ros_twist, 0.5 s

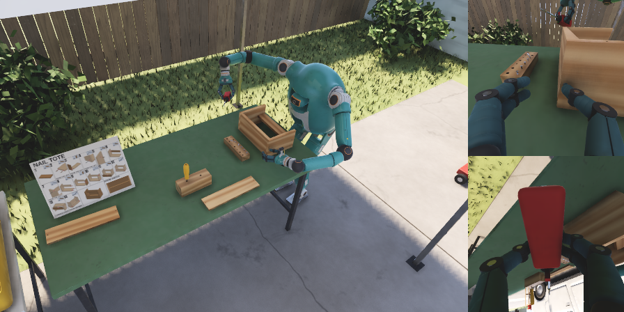R 481 -348 166, 16 43 -89, -77 62 17, 35, tips 0 -26 145, 12 26 146, -12 26 146. L 522 170 74, 11 -96 -25, -99 -10 -4, 49, tips 0 34 146, 12 -33 146, -12 -33 146. Base. Camera 1548 1187 1359, -44 -58 -68, -82 56 5

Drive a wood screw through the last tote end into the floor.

right_twist: {linear: {x: -0.034, y: -0.063, z: -0.019}, angular: {x: -0.33, y: -0.22, z: 0.59}}
right_gripper: {position: 0.020}
right_thumb: {thumb_x: 0.000, thumb_y: 0.000, thumb_z: 0.000}
right_index: {index_x: 0.000, index_y: 0.000, index_z: 0.000}
right_middle: {middle_x: 0.000, middle_y: 0.000, middle_z: 0.000}
left_twist: {linear: {x: 0.000, y: 0.000, z: 0.000}, angular: {x: 0.00, y: 0.00, z: 0.00}}
left_gripper: {position: 0.050}
left_thumb: {thumb_x: 0.000, thumb_y: 0.000, thumb_z: 0.000}
left_index: {index_x: 0.000, index_y: 0.000, index_z: 0.000}
left_middle: {middle_x: 0.000, middle_y: 0.000, middle_z: 0.000}
cmd_vel: {linear: {x: 0.000, y: 0.000}, angular: {z: 0.000}}
